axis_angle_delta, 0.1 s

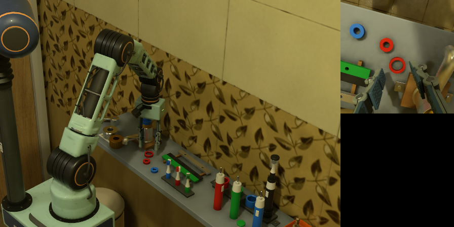R 478 134 55, -1 1 -100, -41 91 1, 48. Base. Camera -740 -1078 1181, 64 58 -50, 69 -73 3

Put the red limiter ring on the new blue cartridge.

position: 0.0 0.0 -1.1
